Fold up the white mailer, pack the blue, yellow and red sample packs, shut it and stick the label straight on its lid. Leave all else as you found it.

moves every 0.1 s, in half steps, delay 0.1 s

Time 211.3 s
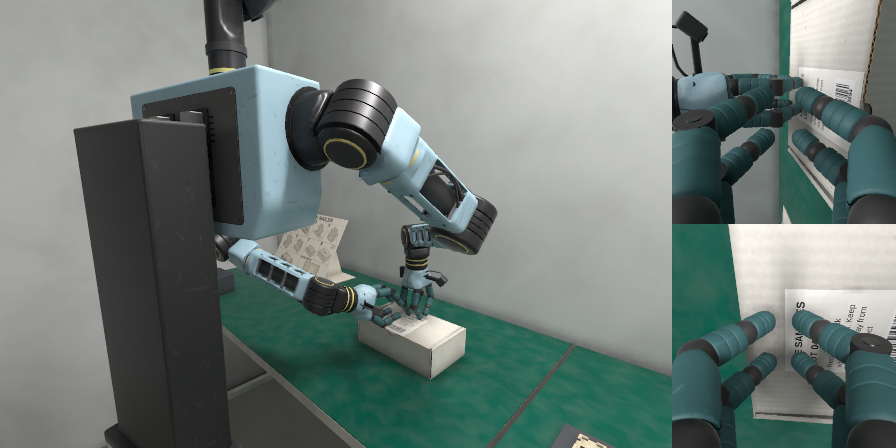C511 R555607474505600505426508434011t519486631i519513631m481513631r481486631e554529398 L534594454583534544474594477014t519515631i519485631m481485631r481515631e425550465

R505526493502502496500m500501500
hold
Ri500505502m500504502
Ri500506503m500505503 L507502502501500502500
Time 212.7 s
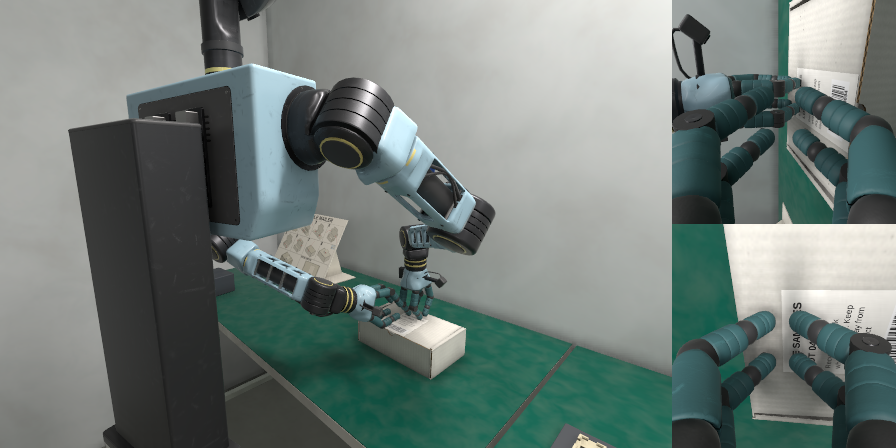C511 R554607474507600506425509434009t519486631i519512630m481512630r481486631e554529398 L533594454582535545473593477014t519515631i519485631m481485631r481515631e426550465

Ri500511505m500510504
Ri500512505m500511504
hold
Rm500511504 L484486515
Ri500512504m500511504 L456466534
L431446554
Ri500513504m500512504 L418436564e409472571
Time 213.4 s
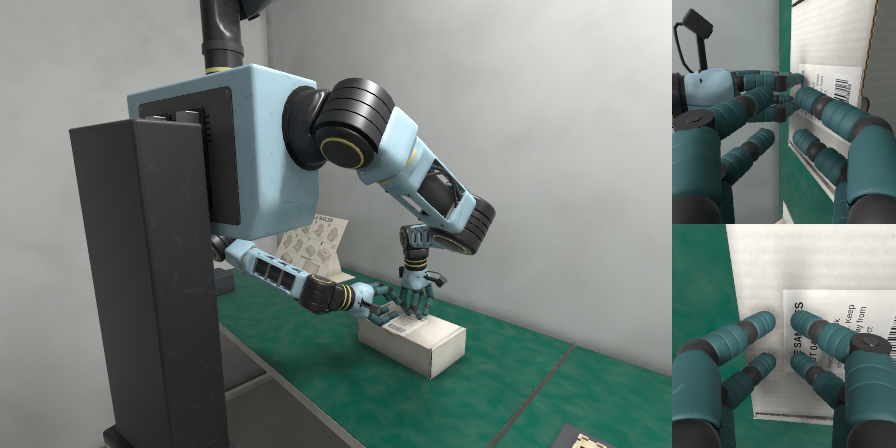C511 R554607474507600506425509434010t519486631i519513631m481513631r481486631e554529398 L529591456582535544473593477014t519515631i519485631m481485631r481515631e419549470

R499526488 L415432567e406462571
R488526479 L415432567e406454565
R479526470 L415432567e403448558
R473526463i500515505m500514504 L415432564t500502500i500497500m500497500r500503500e403444551
